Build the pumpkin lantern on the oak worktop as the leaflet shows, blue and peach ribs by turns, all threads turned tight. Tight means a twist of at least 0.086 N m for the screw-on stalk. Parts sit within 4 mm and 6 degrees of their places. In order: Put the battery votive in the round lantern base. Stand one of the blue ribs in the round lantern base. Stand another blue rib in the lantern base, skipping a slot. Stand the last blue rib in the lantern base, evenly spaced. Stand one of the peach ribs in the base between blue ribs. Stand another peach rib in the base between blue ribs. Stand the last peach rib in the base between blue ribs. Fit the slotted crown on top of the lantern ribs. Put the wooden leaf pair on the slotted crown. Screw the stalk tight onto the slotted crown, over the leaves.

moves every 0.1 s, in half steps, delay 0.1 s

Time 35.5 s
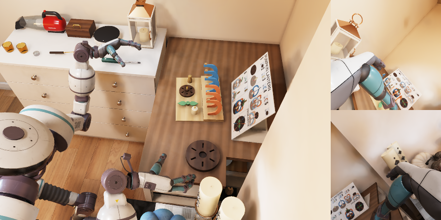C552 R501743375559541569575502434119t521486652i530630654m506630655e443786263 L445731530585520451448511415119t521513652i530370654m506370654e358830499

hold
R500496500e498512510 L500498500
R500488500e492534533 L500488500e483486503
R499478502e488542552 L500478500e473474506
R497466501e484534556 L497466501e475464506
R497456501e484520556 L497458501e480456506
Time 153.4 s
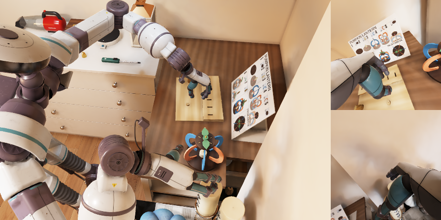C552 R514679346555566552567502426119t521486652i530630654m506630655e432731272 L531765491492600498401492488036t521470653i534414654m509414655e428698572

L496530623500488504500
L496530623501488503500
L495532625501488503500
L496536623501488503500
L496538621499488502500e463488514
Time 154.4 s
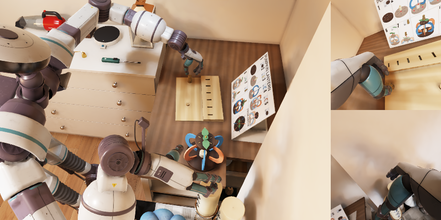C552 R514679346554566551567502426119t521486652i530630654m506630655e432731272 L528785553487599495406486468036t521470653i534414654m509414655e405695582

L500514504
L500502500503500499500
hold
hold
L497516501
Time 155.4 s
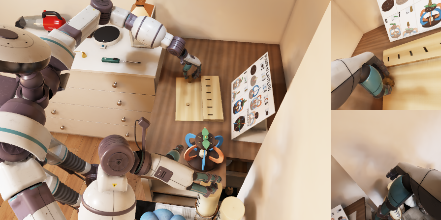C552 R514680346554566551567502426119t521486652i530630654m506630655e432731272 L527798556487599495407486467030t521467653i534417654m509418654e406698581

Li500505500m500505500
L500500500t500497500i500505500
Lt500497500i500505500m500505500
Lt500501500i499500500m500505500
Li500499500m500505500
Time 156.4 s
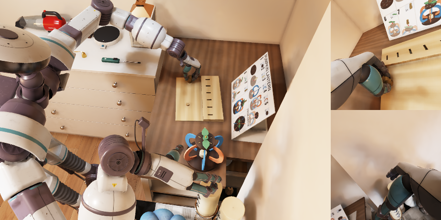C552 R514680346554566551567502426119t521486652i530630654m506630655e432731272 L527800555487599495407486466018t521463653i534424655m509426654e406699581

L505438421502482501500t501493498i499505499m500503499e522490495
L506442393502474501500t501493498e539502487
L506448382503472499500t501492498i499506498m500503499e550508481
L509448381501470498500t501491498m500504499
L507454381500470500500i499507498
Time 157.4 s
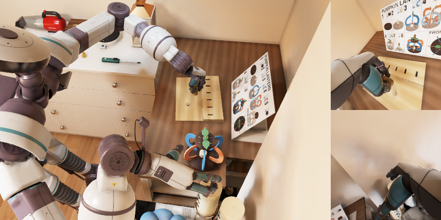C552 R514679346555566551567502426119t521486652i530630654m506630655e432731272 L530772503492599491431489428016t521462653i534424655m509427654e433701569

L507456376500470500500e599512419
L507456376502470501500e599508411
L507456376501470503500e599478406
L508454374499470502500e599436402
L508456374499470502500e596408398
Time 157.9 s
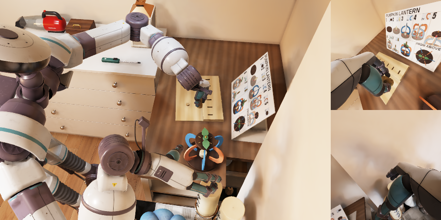C552 R514679346555566551567502426119t521486652i530630654m506630655e432731272 L532760471495599489454488412016t521462653i534424655m509427654e458702548

L506460373499470502500e586398390
L507460376498470504500e575392380
L508464379497470503500e562392376
L505478386497472501500e550406378
L504494412499478502500t502490497e534430399
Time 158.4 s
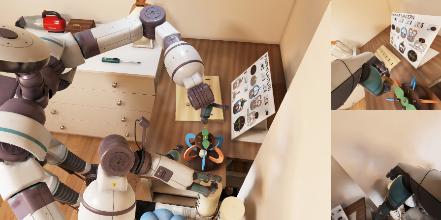C552 R514679346555566551567502426119t521486652i530630654m506630655e432731272 L535750438498599487480487403016t521462653i534424655m509427654e479675519

L504512447499486502500e519464432
L502518475
L501514494498498499500
hold
hold
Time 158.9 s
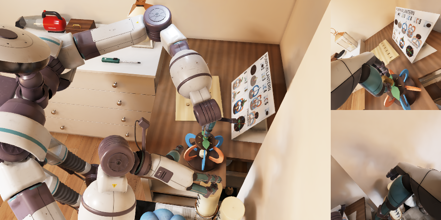C552 R514680346554566551567502426119t521486652i530630654m506630655e432731272 L536752425499599486492486401016t522461653i534424655m509427654e485667503

hold
hold
L498500499
L494502499503500499500
L492502499503500497500
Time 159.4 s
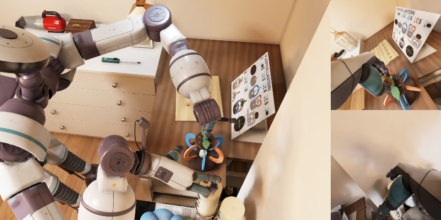C552 R514680346555566551567502426119t521486652i530630654m506630655e432731272 L535751424499599486492486401016t522461653i534424655m509427654e485667503

L493502497
L496500498501500498500
hold
hold
L500502500
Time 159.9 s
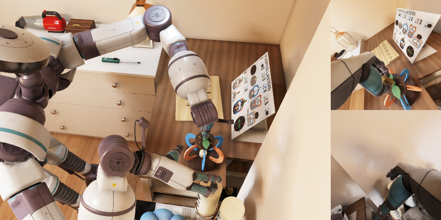C552 R514679346555566551567502426119t521486652i530630654m506630655e432731272 L534752424501599488492488401016t522461653i534424655m509427654e485667502

L499506502
L499510502
L499512502
L500510500
L500506500
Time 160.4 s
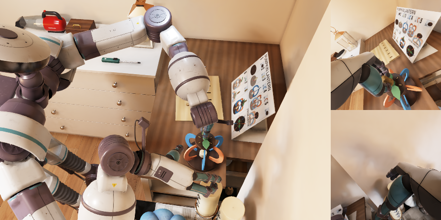C552 R514680346554566551567502426119t521486652i530630654m506630655e432731272 L534754425501599488492488401016t522461653i534424655m509427654e485668503

hold
hold
hold
L500502500500516500500
L502502501500534500500
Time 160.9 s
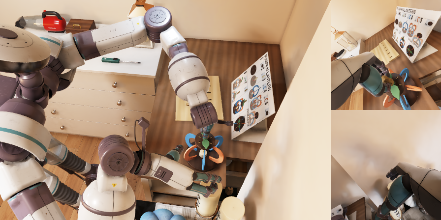C552 R514679346555566551567502426119t521486652i530630654m506630655e432731272 L534754425501599488491488401016t522461653i534424655m509427654e485668503

L502502501500560500500e489484530
L503504499500584500500
L501504498500598500500e475480561
L501502498498604499500t500492498m499504498e469480569
L502502496498608499500
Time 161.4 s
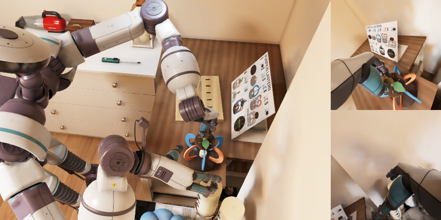C552 R514679346554566552567502426119t521486652i530630654m506630655e432731272 L534755425492599491430489429016t522461653i534423655m509427654e481665511

L501504498497608501500e461498579
L499504497497606501500
L497504497496604500500e463494563
L499504497496594500500e470490548
L499504497497584501500
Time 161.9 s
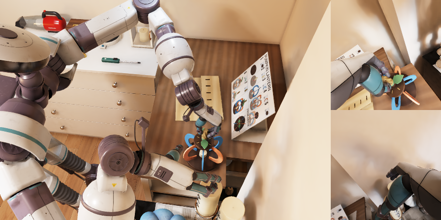C552 R514680346554566551567502426119t521486652i530630654m506630655e432731272 L535755424488599502402488517016t522462653i534424654m508427654e472662529

L499504497497578501500
L498506499497572501500e492516518
L498506499497566501500
L496504498498564504500
L496504498498566504500e504524500
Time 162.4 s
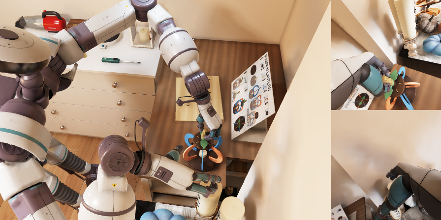C552 R514680346554566551567502426119t521486652i530630654m506630655e432731272 L535755424492599509434488574016t522462653i534424654m508427654e469663535

L498506499499566502500e507524494
L496506498499566502500
L496506498501568503500
L496506500500576504500e523550473
L497506501500582504500
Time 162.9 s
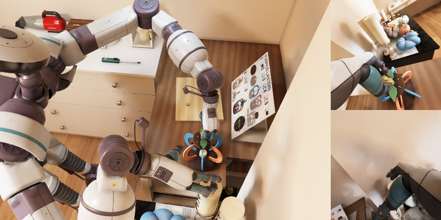C552 R514680346555566551567502426119t521486652i530630654m506630655e432731272 L534754424498599513489487599016t522462653i534424654m508427654e471672533

L497506501501592503500e533540447
L495506502501602503500
L495506502501608503500e539520421
L495508502503608503500
L497506503504608502500e535502417
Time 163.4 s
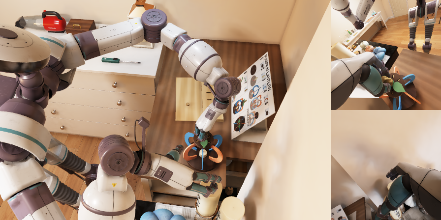C552 R514680346555566551567502426119t521486652i530630654m506630655e432731272 L534755424508599509570488570016t521462653i534424654m508427654e479681520

L497506503504608502500
L498506504504604502500e525492430
L498506504504596502500
L498504504504574500500
L499504502504550500500t500492498i499504499m500502499e508490473
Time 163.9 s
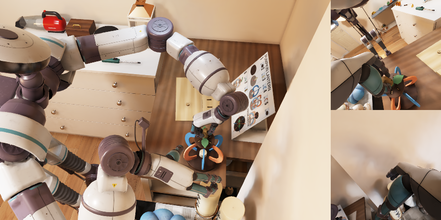C552 R514680346555566551567502426119t521486652i530630654m506630655e432731272 L534755424513599499598487486016t521463653i534425654m508428654e486681502

L499504502504528502500t500497500i500502500m500501500
Lt500501500i500499500m500499500
hold
Li500499500m500498500
Lt501500500i500498500m500498500
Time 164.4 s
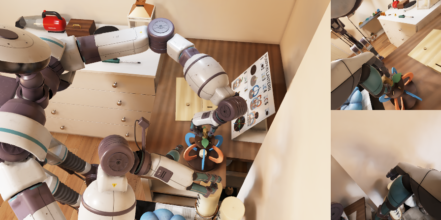C552 R514680346554566551567502426119t521486652i530630654m506630655e432731272 L534755424512599498594488469019t521465653i534424654m508427654e487679499

Lt501502500i500497500m500497500
Lt501504500i500496500m500496500
hold
hold
L500500500500498500500t500501499
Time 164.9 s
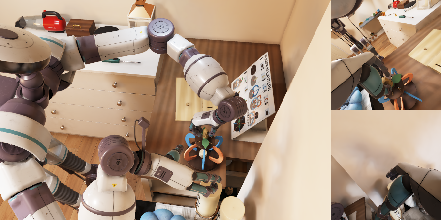C552 R514679346555566551567502426119t521486652i530630654m506630655e432731272 L534755424512599499594488469028t521469653i534419654m508422654e487680499

L500500500498486499500
L500500500498468499500
L500502500500442500500t500499500e494508524
L501502498500420500500
L501500498498406499500t500498501e483506554
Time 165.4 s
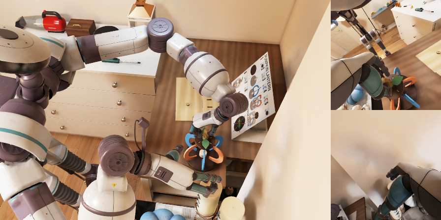C552 R514679346555566551567502426119t521486652i530630654m506630655e432731272 L534755424513599503599487500029t521470652i534419654m508422654e486681502

L501498498498400499500
L503496499498396499500t500498500e472498573
L500500500498396499500i500499500m500497500
L503498499499396497500m500496501e462486580
L503500499497398497500t500499500i500499500
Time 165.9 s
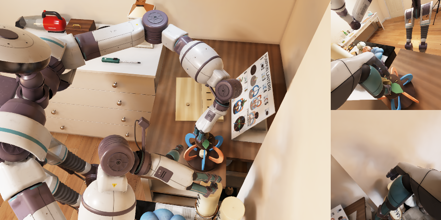C552 R514679346554566552567502426119t521486652i530630654m506630655e432731272 L534755424506599513559486579027t521467653i534419654m508421654e480681517

L503498499496402498500i500499500m501498500e465470563
L502500501496410498500m501499500
L503496499497418497500e471452542
L502500501499424497500
L503498499499428497500
